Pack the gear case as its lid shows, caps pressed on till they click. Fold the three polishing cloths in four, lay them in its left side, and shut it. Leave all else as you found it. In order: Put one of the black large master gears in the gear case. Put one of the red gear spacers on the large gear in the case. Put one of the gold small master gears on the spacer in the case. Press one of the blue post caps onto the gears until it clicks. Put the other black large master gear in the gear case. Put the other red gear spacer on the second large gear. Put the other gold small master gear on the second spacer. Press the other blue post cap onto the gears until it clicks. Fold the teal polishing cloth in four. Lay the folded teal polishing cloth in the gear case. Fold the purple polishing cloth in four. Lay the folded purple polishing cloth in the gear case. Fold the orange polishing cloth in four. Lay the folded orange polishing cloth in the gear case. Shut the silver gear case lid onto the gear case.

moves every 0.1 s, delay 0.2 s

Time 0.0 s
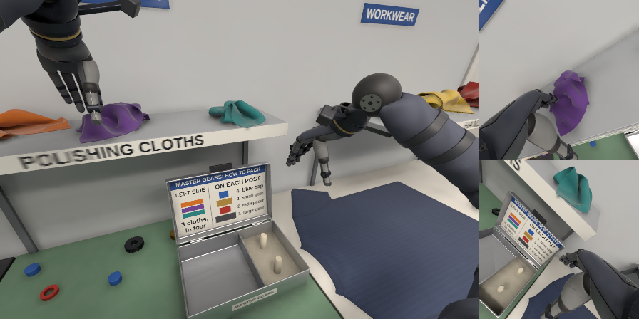C526 R546561366500600500446500584096t515488623i521606624m504606625r487607622l472604602e617554310 L433521353500600500554500416096t515512623i521394624m504394625r487393622l472396602e426512264 E468526

hold
E510506
E536519
E568536
E594550
E602554
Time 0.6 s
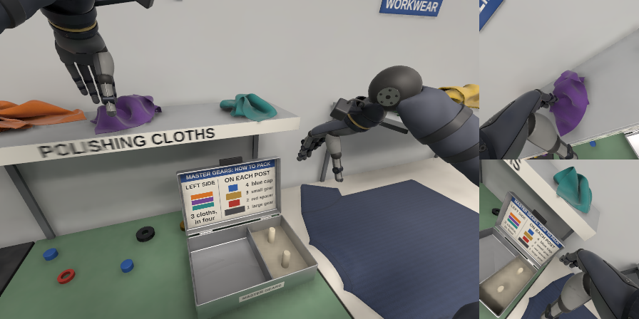C529 R557560362500600500453500588096t515488623i521606624m504606625r487607622l472604602e623553301 L443520359500600500547500411096t515512623i521394624m504394625r487393622l472396602e429511271 E473529

E589547
E559531
hold
hold
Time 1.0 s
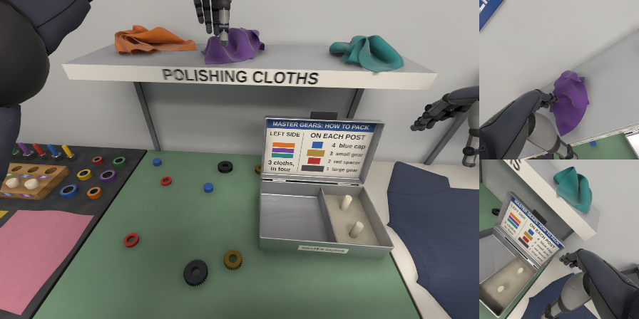C541 R606555333500600500492500600096t515488623i521606624m504606625r487607622l472604602e642549250 L500516375500600500508500400096t515512623i521394624m504394625r487393622l472396602e452506300 E496541

hold
hold
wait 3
R500497500e500497500 L500497500e500497500
R500491500e500491500 L500491500e500491500
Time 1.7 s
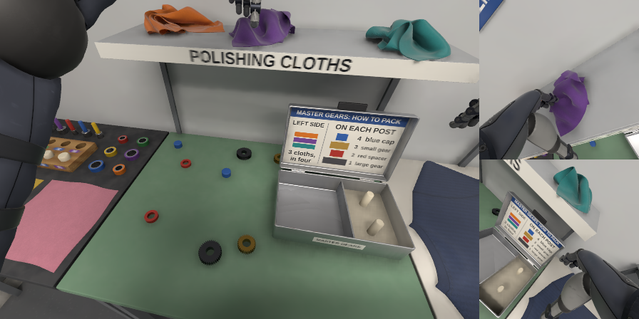C543 R613554327500600500499500600096t515488623i521606624m504606625r487607622l472604602e643548241 L510515375500600500501500400096t515512623i521394624m504394625r487393622l472396602e457506303 E500543

R500484500e500484500 L500484499e500484500
R499478499e500474497 L499478499e501480499
R499473499e499460491 L499474500e505477498
R500474500e499463492 L500474500e504477498
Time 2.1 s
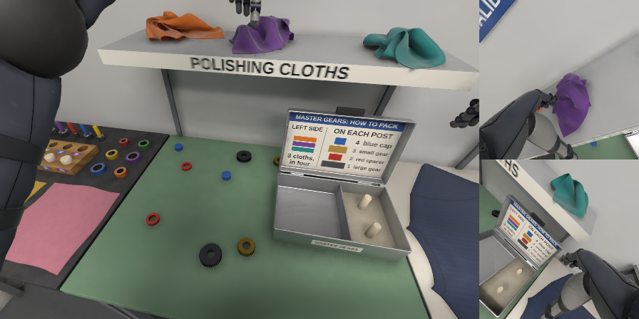C543 R613554326500600500499500600096t515488623i521606624m504606625r487607622l472604602e643549241 L510514375500600500501500400096t515512623i521394624m504394625r487393622l472396602e457507303 E500543

R500478500e500477499 L500478499e500478500
R500480501e500484502 L500480500e498480501
R500479501e500479500 L500479501e500479500
R500479500e500479500 L500479501e500479500
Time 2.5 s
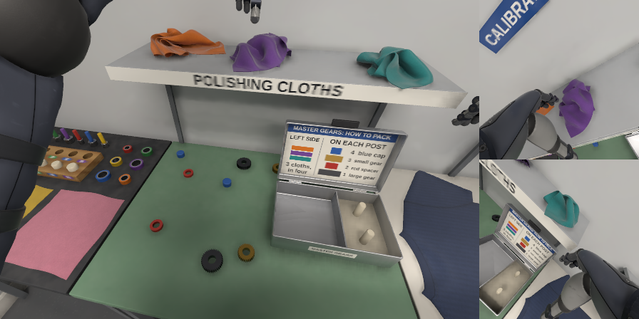C543 R613553326500600500499500600096t515488623i521606624m504606625r487607622l472604602e643544239 L510513375500600500501500400096t515512623i521394624m504394625r487393622l472396602e459506303 E500543

R499478499e500480501 L499479499e499479500
R499478500e500478500 L499479499e500479500
R500480500e500480500 L499479500e500480500
R500480500e500480500 L500480500e500480500
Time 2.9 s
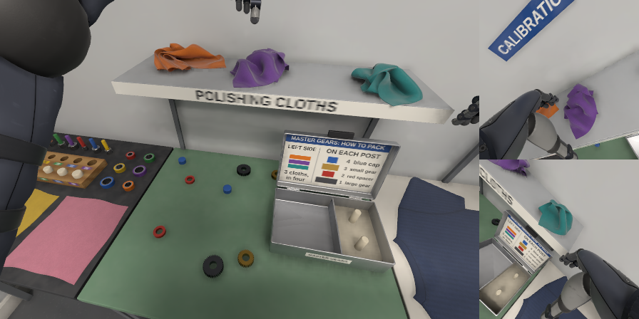C543 R612553326500600500499500600096t515488623i521606624m504606625r487607622l472604602e643544239 L510513375500600500501500400096t515512623i521394624m504394625r487393622l472396602e459506303 E500543

R500481500e500482501 L500481500e499480500
R500485500e501494507 L500485500e496482502
R499491500e501505510 L500491500e494488503
Re500505506
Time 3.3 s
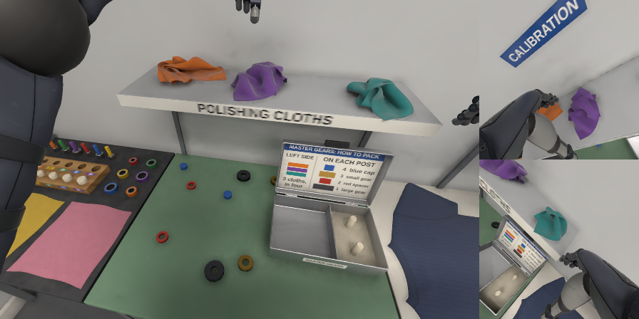C543 R613553326500600500499500600096t515488623i521606624m504606625r487607622l472604602e643544239 L510513375500600500501500400096t515512623i521394624m504394625r487393622l472396602e459506303 E500543

hold
hold
hold
hold
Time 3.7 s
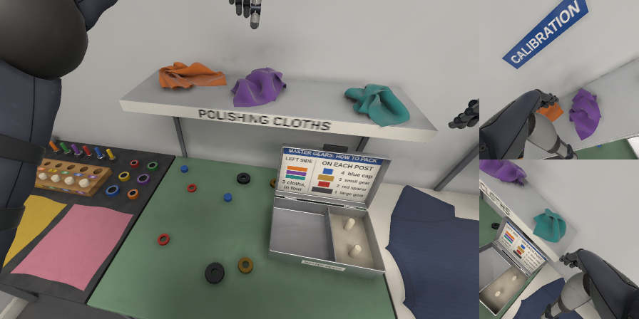C543 R612555327500600500499500600096t515488623i521606624m504606625r487607622l472604602e643549241 L510515375500600500501500400096t515512623i521394624m504394625r487393622l472396602e457506303 E500543

B500500497
R500500500 B500500485
B500500468
R502500499 B500500452
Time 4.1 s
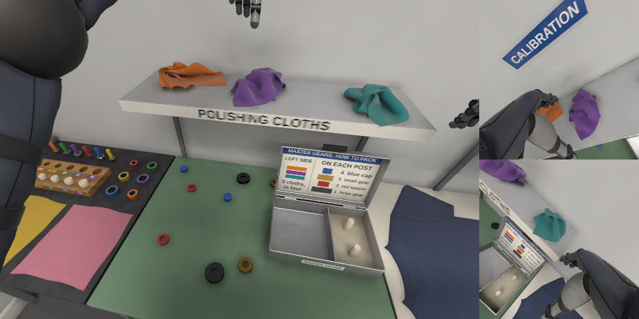C543 R613555327500600500499500600096t515488623i521606624m504606625r487607622l472604602e643548242 L510515375500600500501500400096t515512623i521394624m504394625r487393622l472396602e457506303 E500543

R504500497 L504499498 B500500441
L504499498 B500500435
B500500435
B500500440
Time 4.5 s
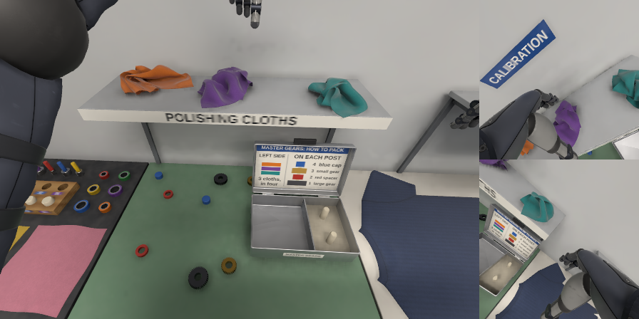C543 R613555326500600500499500600096t515488623i521606624m504606625r487607622l472604602e643550246 L510515375500600500501500400096t515512623i521394624m504394625r487393622l472396602e455506302 E500543

B500500451
B500500465
R498499501 L497500500 B500500482
hold
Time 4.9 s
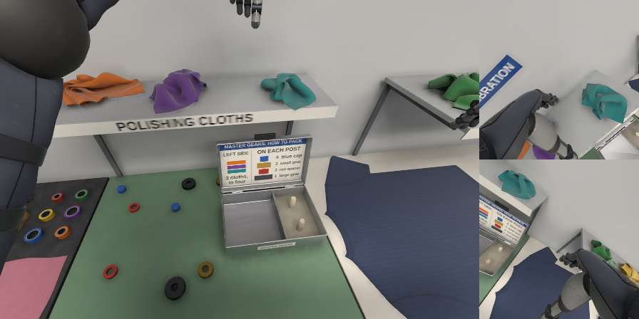C543 R613555326500600500499500600096t515488623i521606624m504606625r487607622l472604602e643551245 L510515375500600500501500400096t515512623i521394624m504394625r487393622l472396602e456506303 E500543

R497500501 L496500501
hold
hold
hold
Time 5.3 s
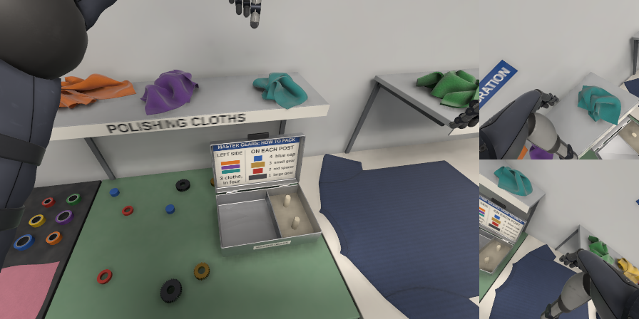C543 R613555326500600500499500600096t515488623i521606624m504606625r487607622l472604602e643549242 L510515375500600500501500400096t515512623i521394624m504394625r487393622l472396602e457506304 E500543

hold
hold
L501501500500500498500
L505502500499501495500
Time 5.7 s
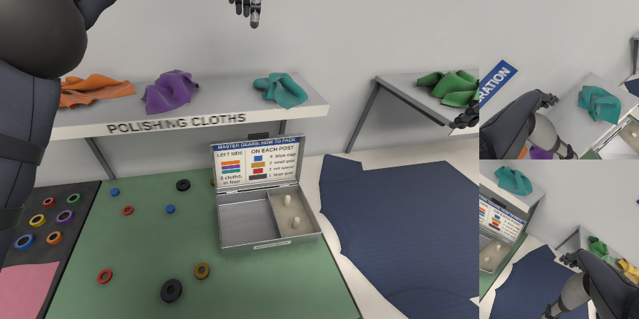C543 R613555326500600500499500600096t515488623i521606624m504606625r487607622l472604602e643549242 L510515375500600500501500400096t515512623i521394624m504394625r487393622l472396602e457506304 E500543

L509502500499501492500
L513502499498501488500e492502502
L516502498497501485500e490502502
L519502496496501481500e487504504
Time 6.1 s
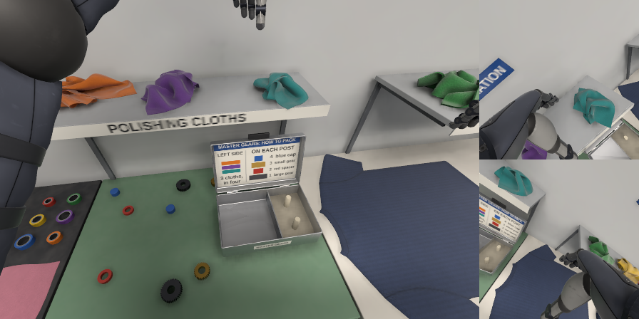C543 R613555326500600500499500600096t515488623i521606624m504606625r487607622l472604602e643549242 L513516375510600499500499400096t515512623i521394624m504394625r487393622l472396602e456507304 E500543

L522501494494501478500e486506504
L523498493492500475500e485507505
L524494490489500472500e483508505
L525490487486499469500e480510504
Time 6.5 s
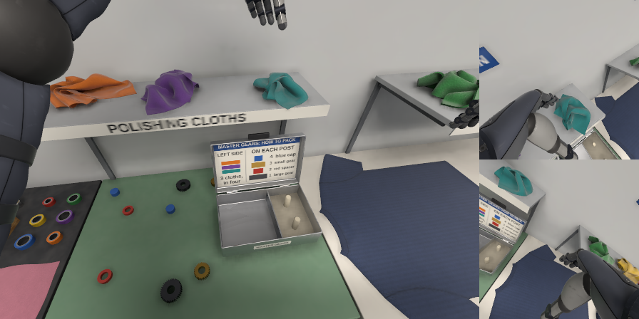C543 R613555326500600500499500600096t515488623i521606624m504606625r487607622l472604602e643549242 L524516373538592491497492400096t515512623i521394624m504394625r487393622l472396602e451508306 E500543

L523485485483498466500e479511505
L519479483479497464500e477512505
L513473483475497463500e475512503
L507469484470496461500e474514503
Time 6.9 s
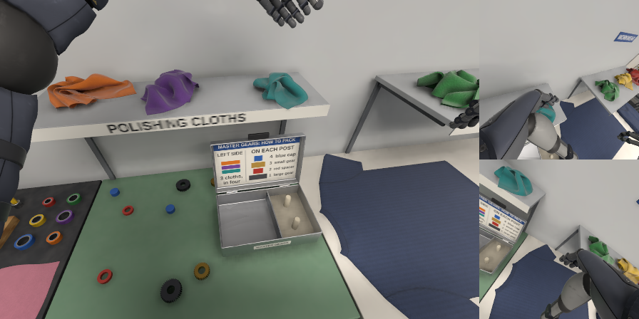C543 R613555326500600500499500600096t515488623i521606624m504606625r487607622l472604602e643549242 L536509367576560476491473404096t515512623i521394624m504394625r487393622l472396602e443512308 E500543

L500465487465496461500e474516503
L491462491461496461500e473516502
L483462497457496461500e472516500
L475463503454497461500e473517498
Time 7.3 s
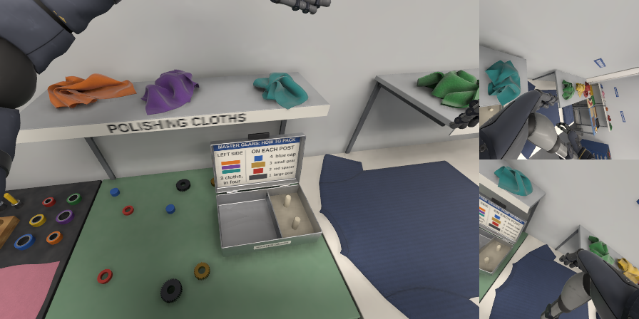C543 R613555326500600500499500600096t515488623i521606624m504606625r487607622l472604602e643549242 L539495361595503468474446420096t515512623i521394624m504394625r487393622l472396602e433518309 E500543

L468464508452498461500e474515497
L464467512449499461500e475512495
L462471515447500461500e478508494
L462479517447501462500
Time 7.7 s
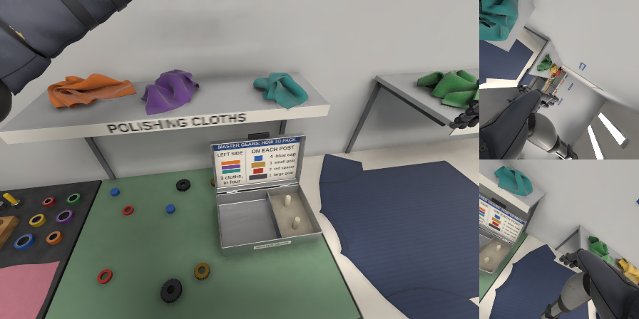C543 R613555326500600500499500600096t515488623i521606624m504606625r487607622l472604602e643549242 L526474363571429502433432469096t515512623i521394624m504394625r487393622l472396602e421524308 E500543

L462489517447501464500
L465502516446502465500
L468514513446502466500
L471527509447501468500
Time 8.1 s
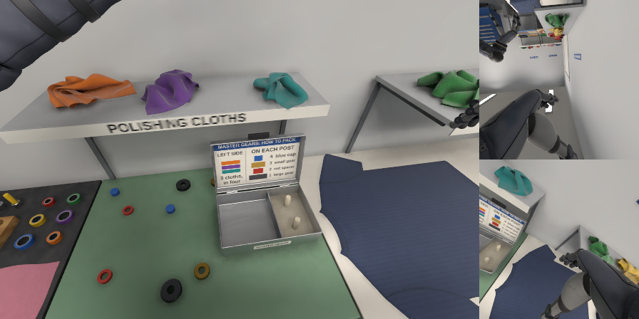C543 R613555326500600500499500600096t515488623i521606624m504606625r487607622l472604602e643549242 L510466372532424557406467508096t515512623i521394624m504394625r487393622l472396602e412526305 E500543

L475537504448500470500
L479545498449498472500e485502491
L482551490450496475500e486499490
L484553482452494478500e486500490
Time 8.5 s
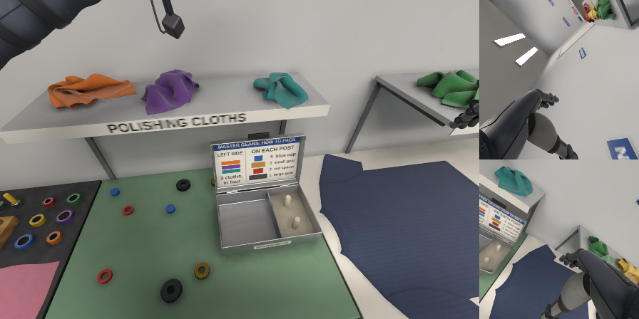C543 R613555326500600500499500600096t515488623i521606624m504606625r487607622l472604602e643549242 L495482378506490599406533509096t515512623i521394624m504394625r487393622l472396602e404526301 E500543

L486554476455493481500e487500490
L486553470457491484500e489500491
L486551466460490487500e490500491
L486547463463489490500
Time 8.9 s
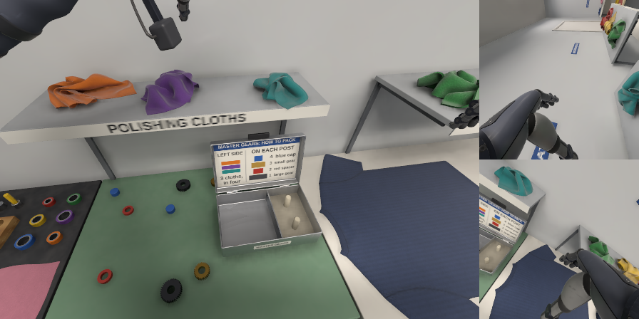C543 R613555326500600500499500600096t515488623i521606624m504606625r487607622l472604602e643549242 L488509368505555583423555468096t515512623i521394624m504394625r487393622l472396602e398527296 E500543

L486542462466489493500
L486536462470489496500
L486532463473489498500
L487527466477490500500
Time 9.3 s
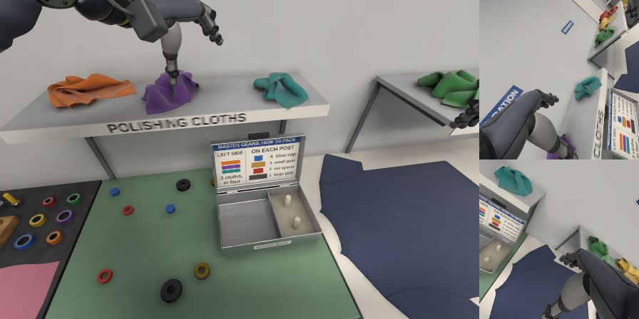C543 R613554326500600500499500600096t515488623i521606624m504606625r487607622l472604602e643549241 L482530350506590544439538431096t515512623i521394624m504394625r487393622l472396602e394528292 E500543

L487521470480491501500
L488517474484492501500
L491513478487493502500
L493510483490495502500
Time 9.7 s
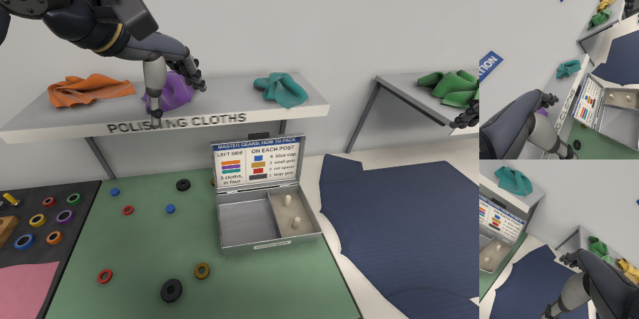C543 R613554326500600500499500600096t515488623i521606624m504606625r487607622l472604602e643549241 L477541336503599516450515415096t515512623i521394624m504394625r487393622l472396602e391528289 E500543

L495506489494497501500
L497503494497498501500
hold
hold
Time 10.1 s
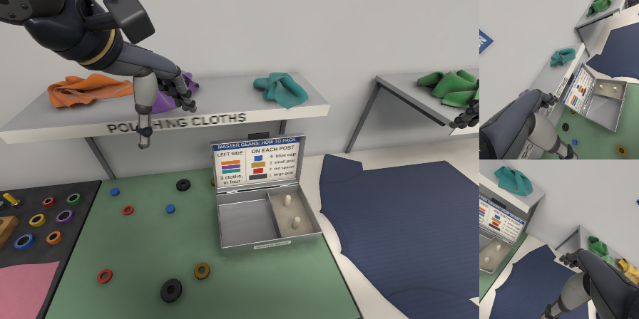C543 R613554326500600500499500600096t515488623i521606624m504606625r487607622l472604602e643549241 L474546327500600501457501410096t515512623i521394624m504394625r487393622l472396602e389528288 E500543

L500500501
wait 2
Lr500502501
Li501500500m501500500r500525500l501510505
Li502500500m502500500r501555484l504540505
Li502500500r502559458l507562483
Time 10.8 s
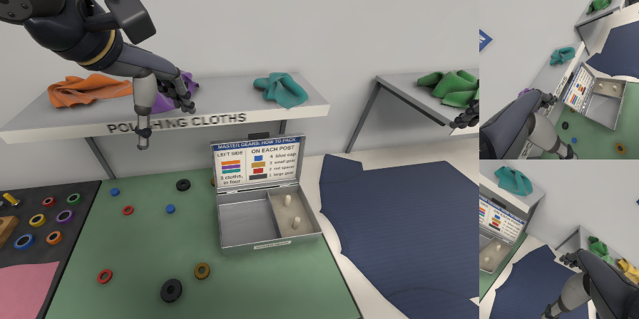C543 R613554326500600500499500600096t515488623i521606624m504606625r487607622l472604602e643549241 L473546327500600500458500409096t515512623i521394624m504394625r487393622l472396602e390528288 E500543

Lr502537446l506551457
Lr501512463l503524457
Lr501501485
Lr501500496l500499491
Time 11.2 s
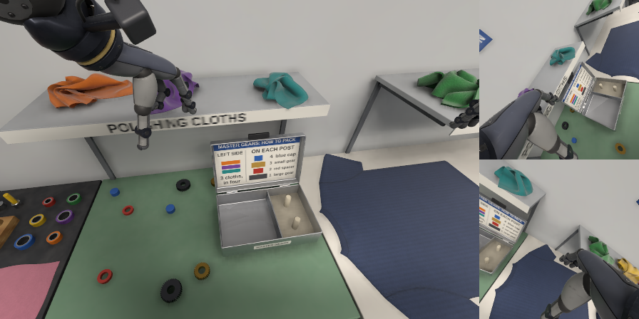C543 R613554326500600500499500600096t515488623i521606624m504606625r487607622l472604602e643549241 L473546327500600500458500409096t515512623i523394624m506394625r489455593l477451598e390528288 E500543

L500502500t500495501i501508501m500505500l500499495
L500509499500501500500t500488501m500512500r500500499
L500517499t500492501i500507501m500512500
L499524500499502500500t500494500i500505500m500505500
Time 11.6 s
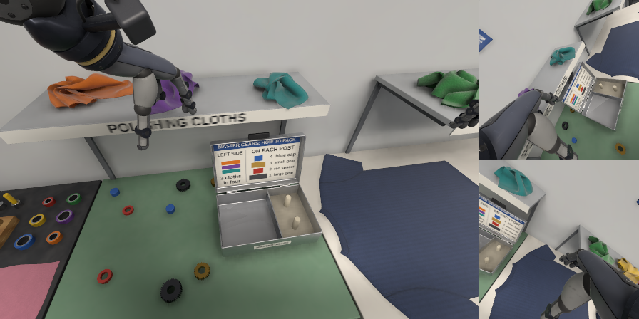C543 R613554326500600500499500600096t515488623i521606624m504606625r487607622l472604602e643549241 L473546327500600500458500409096t515511623i523397625m506395625r490460566l479461561e389528288 E500543

L499529500t500495501m500502500
L499535499500503499500t500483501i500508501m500506500r500500498l501500498
L500540499500503499500t500495500i500501500m500503500r500500499l501500500
L499544499500503500500t500489500i499505501m500507500r500500498l500500498
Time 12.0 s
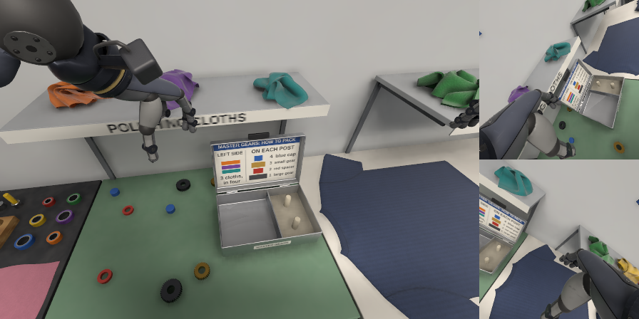C543 R613554326500600500499500600096t515488623i521606624m504606625r487607622l472604602e643549241 L473556327500600499456499410080t515501624i524406626m506405625r490460566l478461560e387533288 E500543

L499546499500504500500t500509499i500497499m501497500r500500501l500500501e492519494
L499547499500504500500
L499546499500504500500m500496500
L498545499500504499500
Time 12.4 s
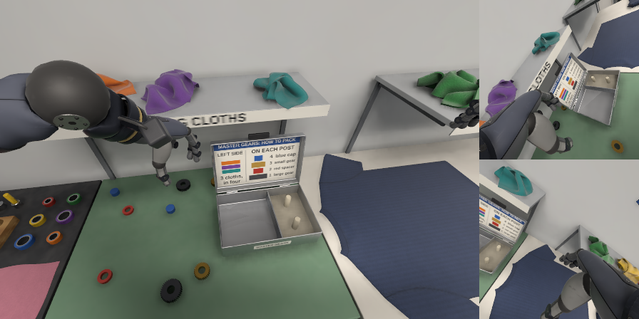C543 R613554326500600500499500600096t515488623i521606624m504606625r487607622l472604602e643549242 L473573327500600500452500413065t515490625i523410626m506411625r490460565l479461558e384542286 E500543

L497544499500503499500t500501500
L497543499500503500500
L497543499500504500500
L496542497e495515492
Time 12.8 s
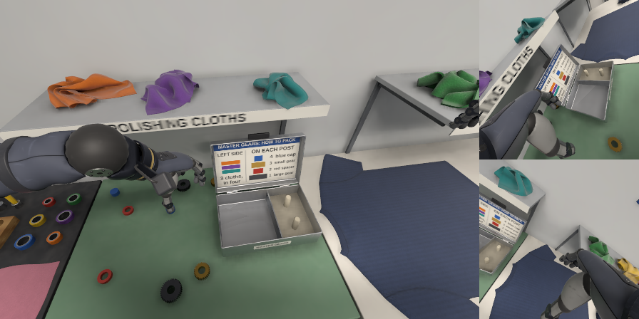C543 R613555326500600500499500600096t515488623i521606624m504606625r487607622l472604602e643549242 L472595326500600499446500416078t515500624i524406625m506407625r490460566l479461559e381552283 E500543

L495541494501502500500
L491539486
L488538479
L486536474500500499500
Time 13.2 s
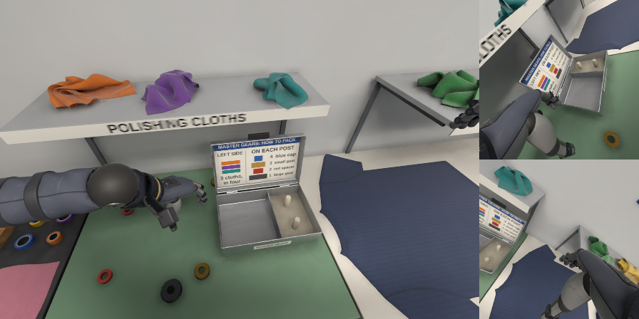C543 R613555326500600500499500600096t515488623i521606624m504606625r487607622l472604602e643549242 L471614325500600500442500418078t515500624i524406625m506407625r490460566l479461559e379560280 E500543

L486533472
L487530475
L490527478
L491525480
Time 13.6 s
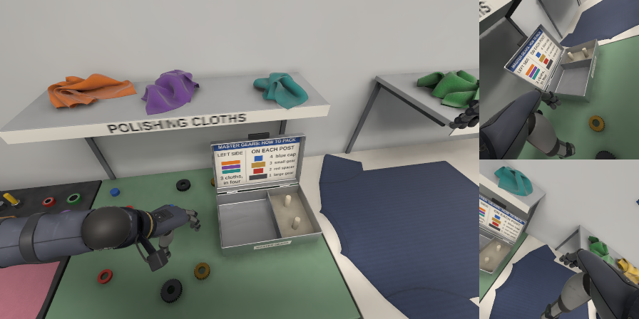C543 R613555326500600500499500600096t515488623i521606624m504606625r487607622l472604602e644549242 L465630315501600500442500419078t515500624i524406625m506407625r490460566l479461559e375566270 E500543

L492522481
L493519482
L494516484
L496514487
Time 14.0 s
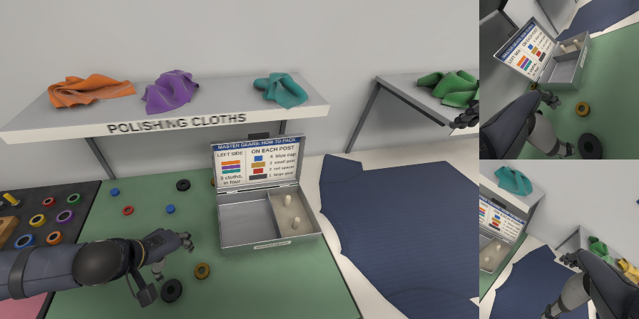C543 R613555326500600500499500600096t515488623i521606624m504606625r487607622l472604602e643549242 L461640307501600500442500419078t515500624i524406625m506407625r490460566l479461559e372569262 E500543

L496512489
L496509491
L497506493
L499503496
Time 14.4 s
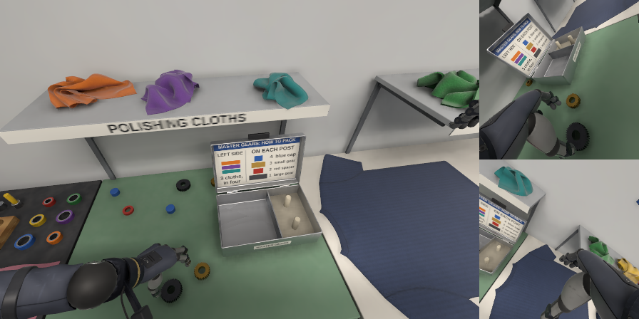C543 R613555326500600500499500600096t515488623i521606624m504606625r487607622l472604602e643549242 L459648299500600500442500419078t515500624i524406625m506407625r490460566l479461559e371571258 E500543

L500501498
hold
hold
L498505500t500496500i500504500m500504500
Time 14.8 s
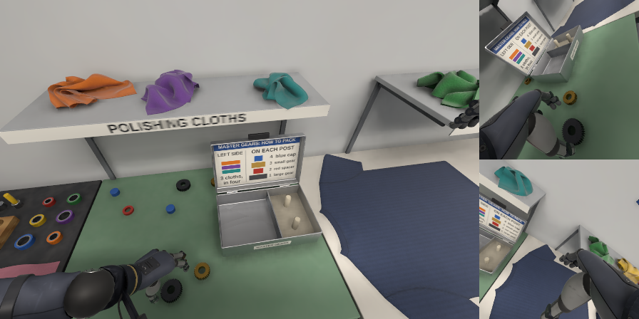C543 R613555326500600500499500600096t515488623i521606624m504606625r487607622l472604602e643549242 L458650297500600500442500419078t515500624i524406625m506407625r490460566l479461559e371571257 E500543

L496510498t500489501i500506501m500505500r500500499l500500499
L496512498t500497500i500503500m500503500r499500500l501500500
L496513498500499500500t500489500i500506500m500505499r500500499l500500499e501502502
L498514499t500503500i500499500m500499500r500500501l500500501
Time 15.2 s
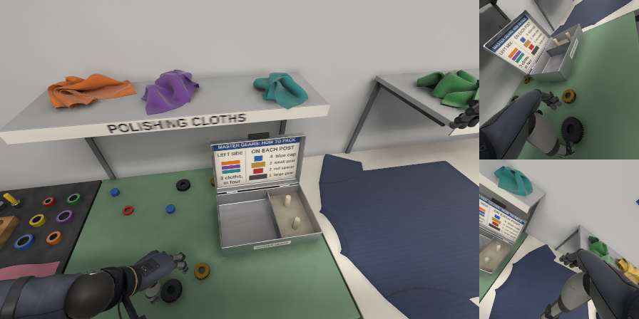C543 R613555326500600500499500600096t515488623i521606624m504606625r487607622l472604602e643549242 L457651297500600500442500419074t515498624i524409625m506409625r490460566l479461559e371572256 E500543

L499514500i500499500m500499500
L500513499
L500511499t500502499
L500509500
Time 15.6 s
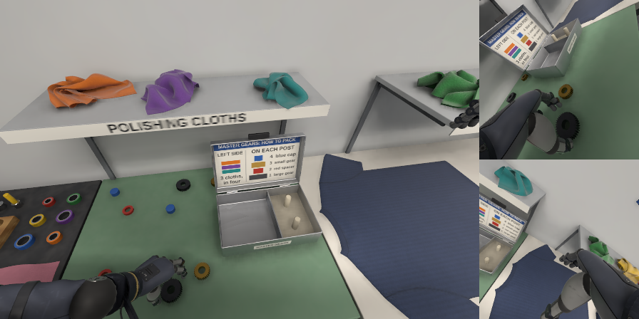C543 R613554326500600500499500600096t515488623i521606624m504606625r487607622l472604602e643549241 L456658296500600500443500418067t515494625i524411626m506411625r490460566l479461560e372573257 E500543

L499507500
L500504500
hold
hold
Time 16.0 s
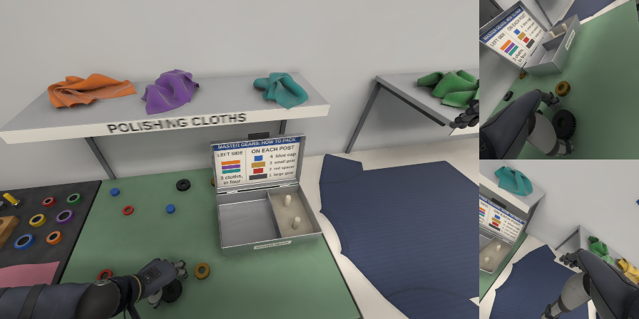C543 R613554326500600500499500600096t515488623i521606624m504606625r487607622l472604602e643549242 L456662296500600500442500418069t515495624i524411625m506411625r490460566l479461560e373576257 E500543

hold
Lt500494500i500505500m500505500
hold
Lt500494500i500505500m500505500
Lt500495500i500505500m500505500
